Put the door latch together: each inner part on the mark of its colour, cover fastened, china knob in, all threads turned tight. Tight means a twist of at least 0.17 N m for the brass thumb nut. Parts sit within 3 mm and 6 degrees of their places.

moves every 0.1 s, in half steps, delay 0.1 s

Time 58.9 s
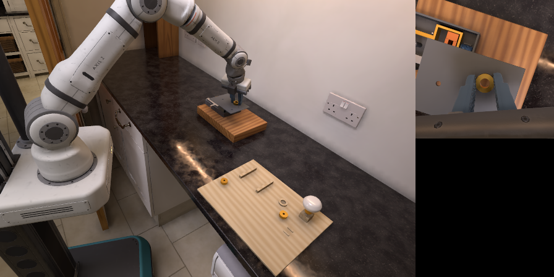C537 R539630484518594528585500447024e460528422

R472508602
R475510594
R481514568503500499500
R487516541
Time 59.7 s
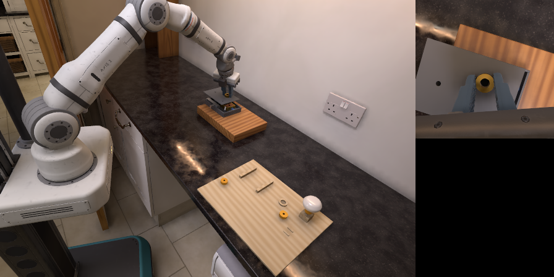C537 R533635509519594528584500446024e459538437

hold
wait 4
R499494497
hold
R498496499
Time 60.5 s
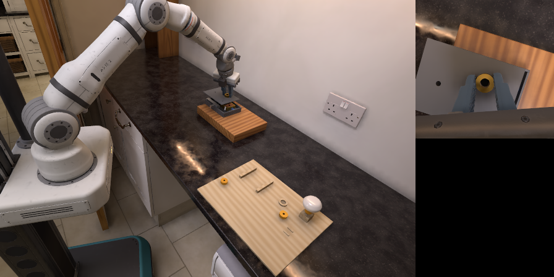C537 R533635509519594528584500446024e459537437

hold
hold
R508500488
R517502479
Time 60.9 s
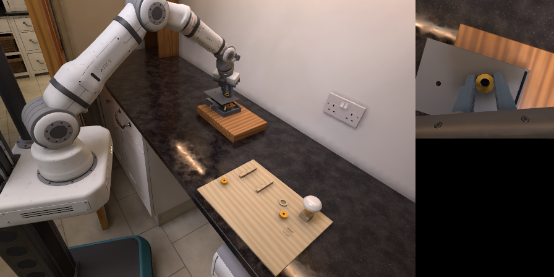C537 R533635509519594528584500446024e459537437

R517504479
R510506487
R503508495
R501512498
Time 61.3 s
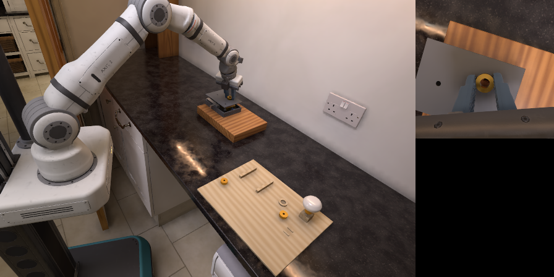C537 R536637505519594528584500446024e461538436

R501514498
R498512499
R498506499
hold
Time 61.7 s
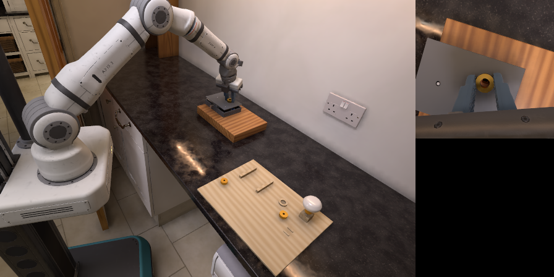C537 R536640505519594528584500446024e462539436

hold
hold
R498504499
R498510499
R498514499
